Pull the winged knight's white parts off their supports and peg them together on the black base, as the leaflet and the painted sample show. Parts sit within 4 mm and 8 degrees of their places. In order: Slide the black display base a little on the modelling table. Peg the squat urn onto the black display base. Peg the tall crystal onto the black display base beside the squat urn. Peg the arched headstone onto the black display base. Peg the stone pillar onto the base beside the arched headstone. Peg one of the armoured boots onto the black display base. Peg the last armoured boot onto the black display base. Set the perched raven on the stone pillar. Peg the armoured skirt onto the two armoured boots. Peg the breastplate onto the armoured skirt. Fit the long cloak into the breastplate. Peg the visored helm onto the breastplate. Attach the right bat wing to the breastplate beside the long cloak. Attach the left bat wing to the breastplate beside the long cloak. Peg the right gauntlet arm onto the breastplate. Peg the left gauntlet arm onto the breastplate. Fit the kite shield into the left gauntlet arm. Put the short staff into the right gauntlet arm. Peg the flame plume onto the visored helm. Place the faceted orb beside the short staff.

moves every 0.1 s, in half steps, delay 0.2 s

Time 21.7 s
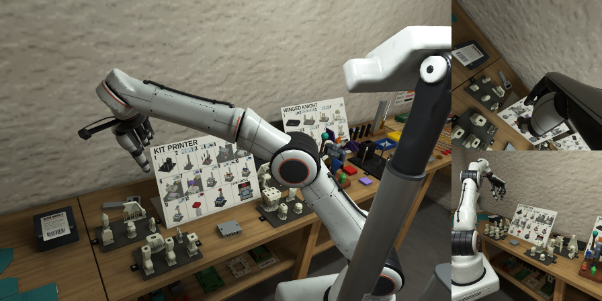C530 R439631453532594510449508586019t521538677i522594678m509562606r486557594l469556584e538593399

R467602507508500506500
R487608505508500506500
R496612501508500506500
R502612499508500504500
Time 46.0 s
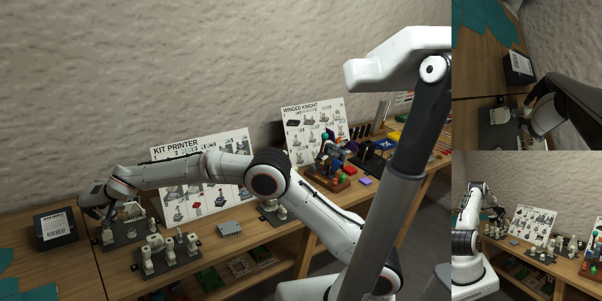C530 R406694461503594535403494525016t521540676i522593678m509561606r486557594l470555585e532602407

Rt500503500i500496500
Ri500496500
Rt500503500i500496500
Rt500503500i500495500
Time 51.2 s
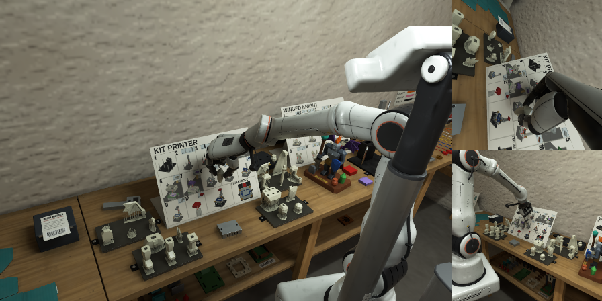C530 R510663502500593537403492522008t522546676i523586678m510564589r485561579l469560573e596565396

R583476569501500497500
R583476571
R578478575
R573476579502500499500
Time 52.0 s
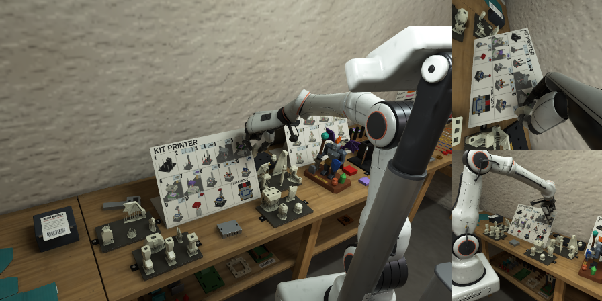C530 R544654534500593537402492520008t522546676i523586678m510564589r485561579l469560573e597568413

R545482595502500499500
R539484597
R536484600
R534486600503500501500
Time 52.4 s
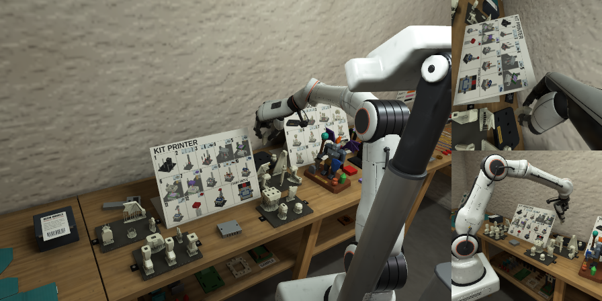C530 R555650558500593537402493519008t522546676i523586678m510564589r485561579l469560573e598576430

R532494595
R529504592504500501500
R525522585
R524546576
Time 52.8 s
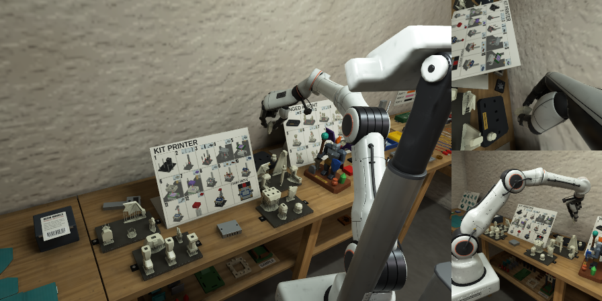C530 R562649579500593537402492519008t522546676i523586678m510564589r485561579l469560573e599592450

R520572565504498501500
R514590546
R506598525
R503600509
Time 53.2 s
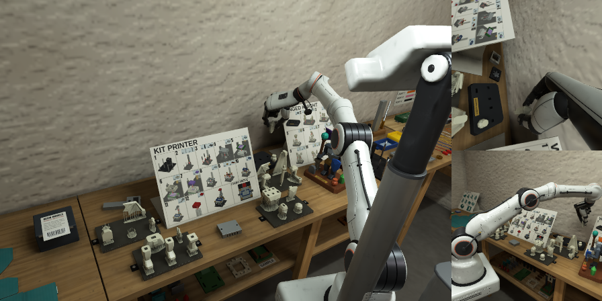C530 R566664593499593537402492518008t522546676i523586678m510564589r485561579l469560573e601611464

R500594500
R499578498
R497556499
R499538498
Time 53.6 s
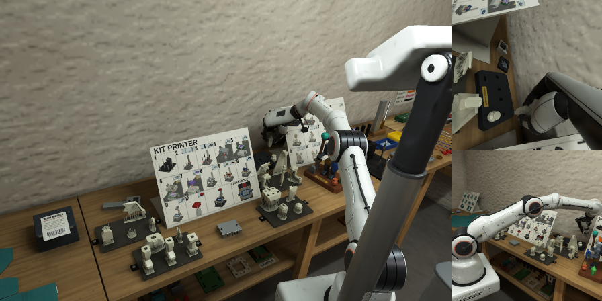C530 R567683594499593538402492518008t522546676i523586678m510564589r485561579l469560573e601614466

R499520496
hold
hold
hold
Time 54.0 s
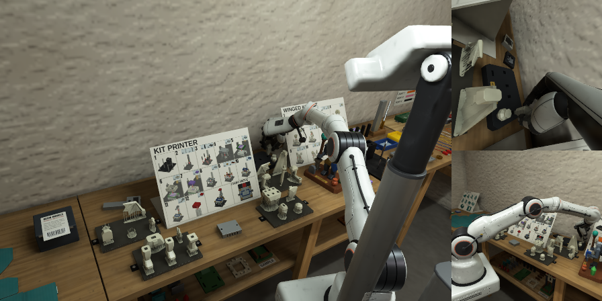C530 R567690594499592538402492518008t522546676i523586678m510564589r485561579l469560573e601615466

R501498497
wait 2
R499498498
R499500498
hold
Rt503516495i502484495
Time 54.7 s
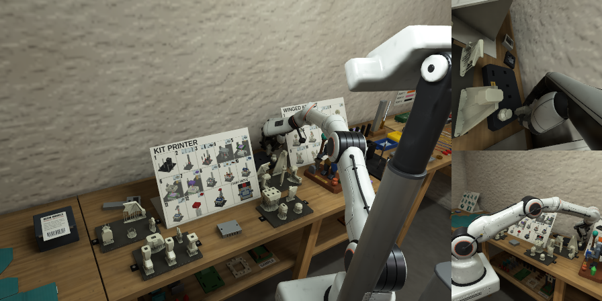C530 R566691594499592538402492518008t522546676i523586678m510564589r485561579l469560573e601615466

hold
hold
R499500498497498499500
R500504500
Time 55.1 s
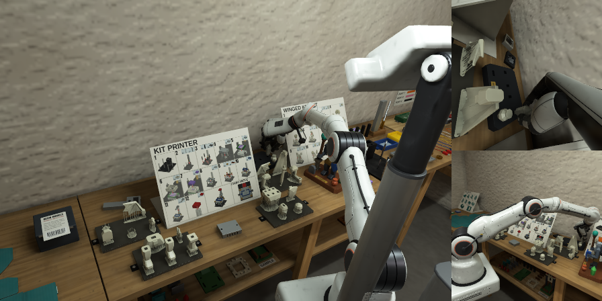C530 R566691594499592538402492518008t523546676i522586678m510564589r485561579l469560573e601615466

R500506500497500499500
R501502497
R499502496
hold
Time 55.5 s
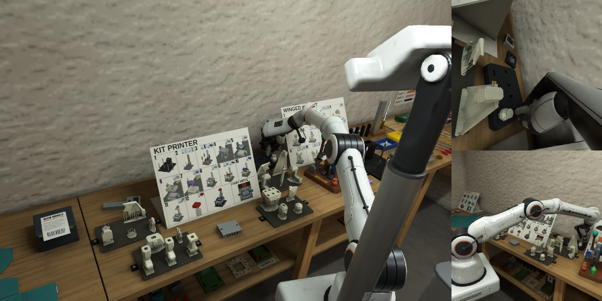C530 R566692594500593537402493517008t523546676i522586678m510564589r485561579l469560573e601618467

R501500497
R501500497
hold
R501502497t501516495
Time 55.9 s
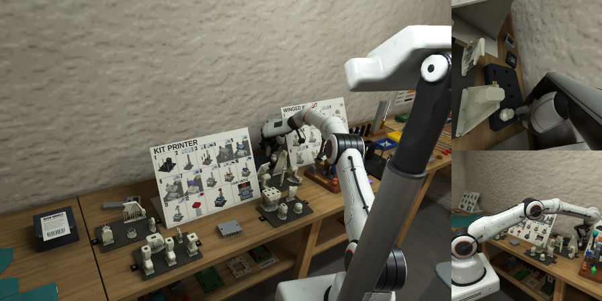C530 R566692594500593537402493517008t523546676i522586678m510564589r485561579l469560573e601618467

hold
R501504497
hold
R501506497
hold
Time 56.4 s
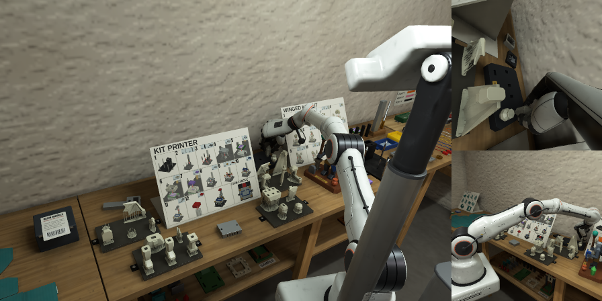C530 R566692594500593537402493517008t522546676i522586678m510564589r485561579l469560573e601618467

hold
R501498497
R501490497
R500490500499498498500
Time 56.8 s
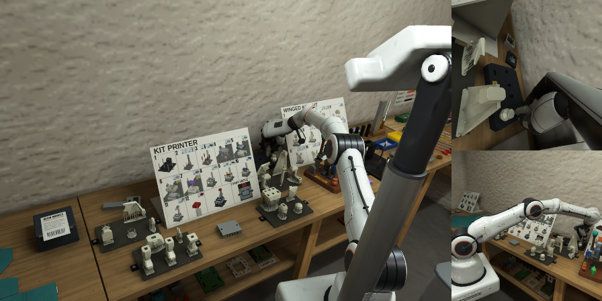C530 R566692594500593537402493517008t522546676i522586678m510564589r485561579l469560573e601618467

hold
R499498498501500497500t500516495i503483494
hold
hold
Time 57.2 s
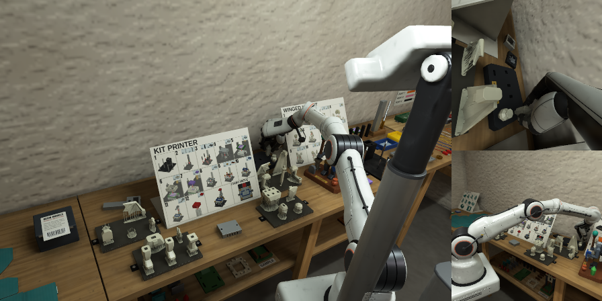C530 R566692594501593537402494517008t522546676i522586678m510564589r485561579l469560573e601618468

hold
R502498499498496501500
R502500499497494499500
R502502499
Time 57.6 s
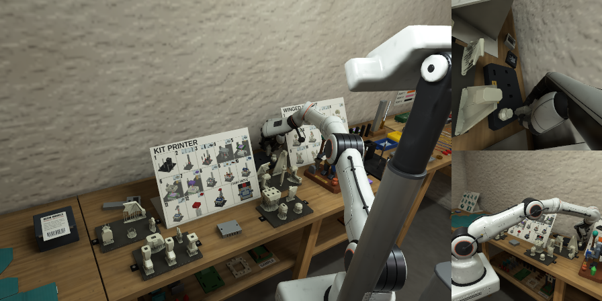C530 R566691595501593536401495515008t522546676i522585678m510564589r485561579l469560573e601619468

R499502498
R499500498
R500500500
R499500498
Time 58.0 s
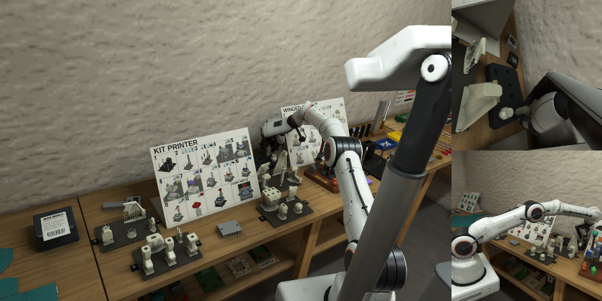C530 R566692595501593536401495514008t522546676i522585678m510564589r485561579l469560573e601621469

R499500496
R500500494
R502500495
R503500497
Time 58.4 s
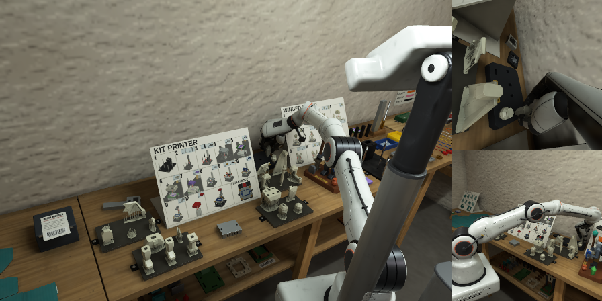C530 R566692595501593536401495514008t521546676i522585678m510564589r485561579l469560573e601621469

R504500501
hold
R503500501
R500500500
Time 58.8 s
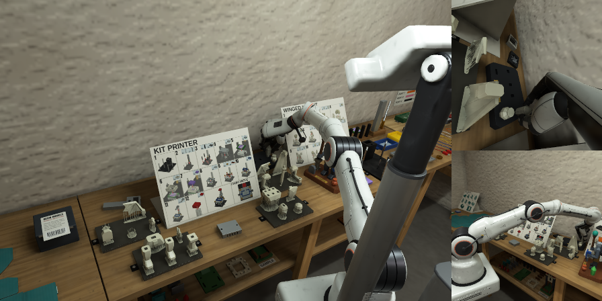C530 R567693595501593536401495514008t521546676i522585678m510564589r485561579l469560573e601621469

R498500501
R499502498
R501502496
hold
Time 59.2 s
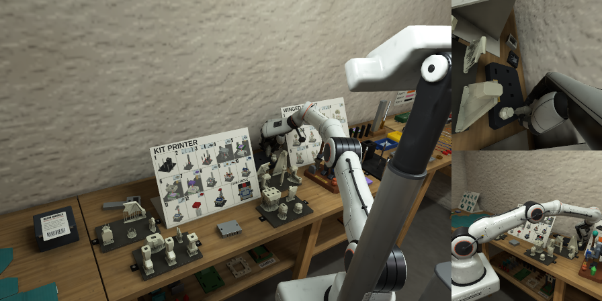C530 R566693595501593536401495514008t521546676i522585678m510564589r485561579l469560573e601622469

R501498497
hold
Rt502516495i502484495
hold
hold
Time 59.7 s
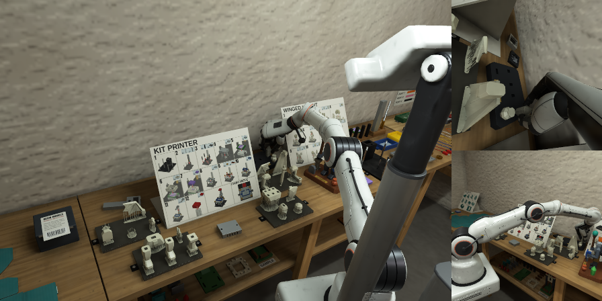C530 R566693595501593536401495514008t521546676i522585678m510564589r485561579l469560573e601621469

R501502497
R499508498
R499510498
R499510498
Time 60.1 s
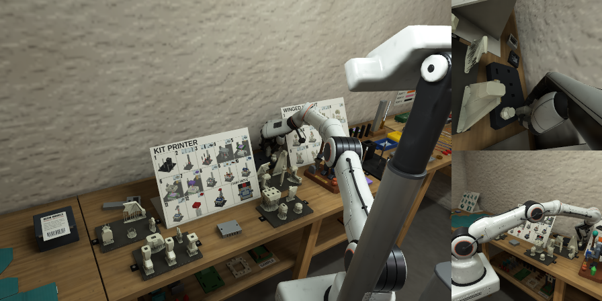C530 R566694595501593536401495514008t522546676i522586678m510564589r485561579l469560573e601621469

hold
R501502497
hold
hold
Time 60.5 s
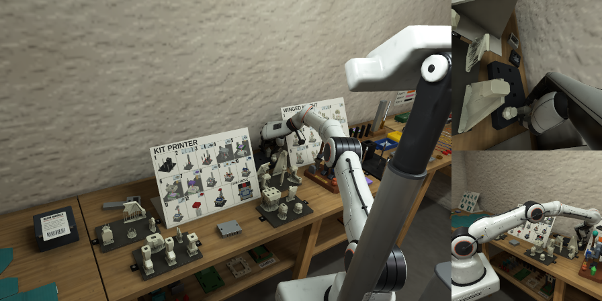C530 R566695595501593536401495514008t522546676i522586678m510564589r485561579l469560573e601622469

R500500500t501508498i501492498
R499498498t500499500i500499500
Ri500501500
R501498497t500499500i500502500
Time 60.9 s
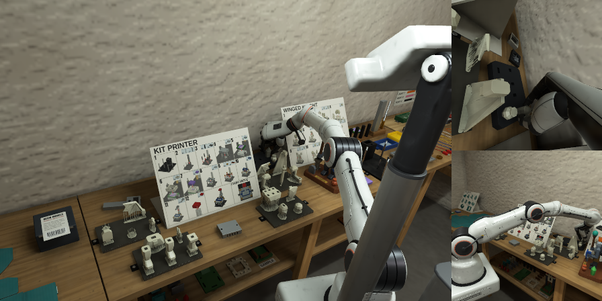C530 R566695595501593536401495514009t522545676i522586678m510564589r485561579l469560573e601622469

Rt500499500i500502500
Rt500498500i499502500
Rt500492500i499509500m500497504r500497504l501498503
Rm500499505r501496505l500498504
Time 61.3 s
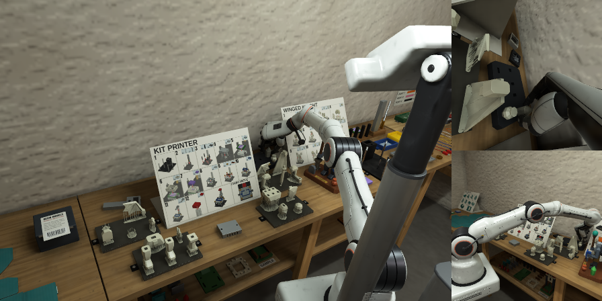C530 R566695595501593536401495514012t521543676i522589678m510564589r485561579l469560573e601622469

Rm499499511r500498509l501497508
Rm499501507r500499506l501499505
R499496498m500500504
R499482498m500500503r500500503l501500502
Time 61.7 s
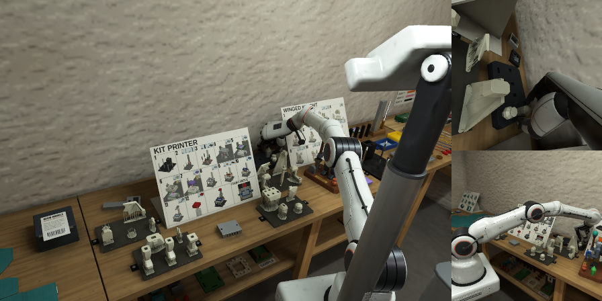C530 R566695595501593536401495514023t521536676i521598678m509562598r486558587l469556579e601622469

R501466497m500500503r500500503l500500502
R501448497m500500503r500500503l500500502
R501442497m500500503r500500503l500500502
R499444498m500500503
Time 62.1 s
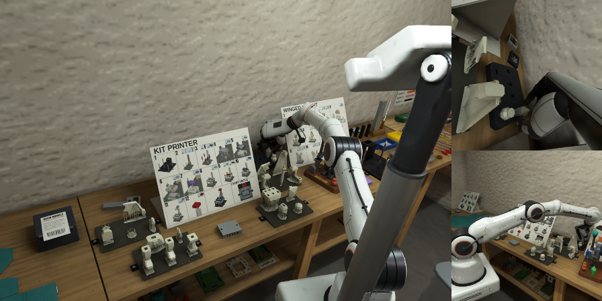C530 R566689595501593536401495514023t521536676i521598678m509562602r486557592l469556582e601620468

R501454497
R501472497l501499501
hold
hold
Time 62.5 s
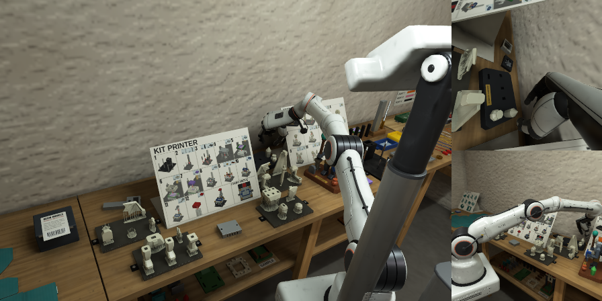C530 R566679595501593536401495514023t521536676i521598678m509562605r486557594l469556584e601619468

hold
R507498485
R516498471
R523496461
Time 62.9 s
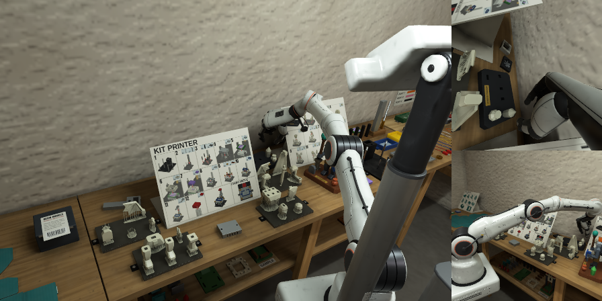C530 R567680594501593536401495514023t521536676i521598678m509562605r486557594l470555585e601617467

R525498456
R521498461
R516498471
R507498485
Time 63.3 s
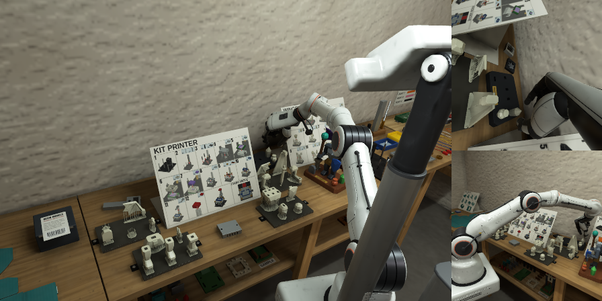C530 R572680586501593537401495514023t521536676i521598678m509562605r486557594l470555585e603604460

hold
hold
Rt500500501
Rt500494502i501507502m499500507
